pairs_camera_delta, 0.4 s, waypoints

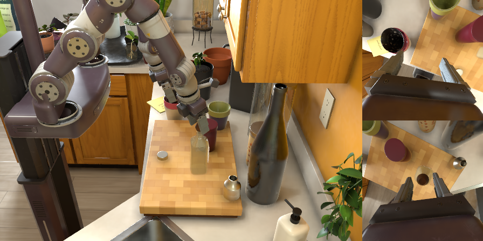R 58 15 1113, 26 69 68, 56 47 -69, 52. L -44 -115 1352, 31 69 66, 17 64 -75, 94. Camera 898, -1 -83 -56

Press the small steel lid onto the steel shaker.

R: position x=-56 y=-35 z=-3 rotation rx=+0.5 ry=-1.3 rz=-1.7 grip=+3 | L: position x=-1 y=+0 z=+0 grip=+1
